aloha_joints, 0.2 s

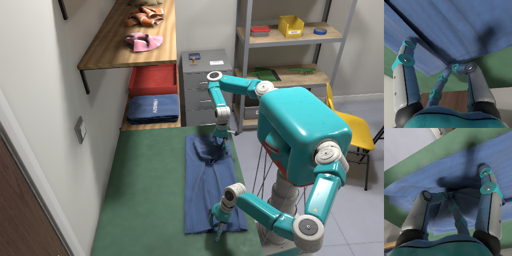R joints 64 68 -69 139 77 -85 76, 311 -238 51, 5 -1 -100, 99 16 4, 0, tips 0 -10 121, 75 0 122, 0 2 123, -76 0 122. L joints 61 59 -65 112 -121 72 -122, 504 231 38, 39 -8 -92, -91 15 -40, 0, tips 0 12 121, 76 0 122, 0 -1 123, -75 0 122. Torso joints 430. Base. Camera 730 919 1112, -18 -78 -61, -97 25 -4
[1.071, 1.033, -1.138, 1.947, -2.115, 1.252, -2.128, 0.00, 0.000, 0.012, 0.121, 0.076, 0.000, 0.122, 0.000, -0.001, 0.123, -0.075, 0.000, 0.122, 1.119, 1.185, -1.212, 2.430, 1.337, -1.484, 1.321, 0.00, 0.000, -0.010, 0.121, 0.075, 0.000, 0.122, 0.000, 0.002, 0.123, -0.076, 0.000, 0.122, 0.430, 0.000, 0.000, 0.000]

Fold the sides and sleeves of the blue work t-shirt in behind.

[1.056, 1.036, -1.144, 1.959, -2.137, 1.243, -2.117, 0.00, 0.000, -0.009, 0.107, 0.076, 0.000, 0.122, 0.000, 0.032, 0.092, -0.075, 0.000, 0.121, 1.101, 1.184, -1.215, 2.432, 1.324, -1.472, 1.346, 0.00, 0.000, 0.011, 0.107, 0.076, 0.000, 0.122, 0.000, -0.030, 0.091, -0.075, 0.000, 0.122, 0.430, 0.000, 0.000, 0.000]
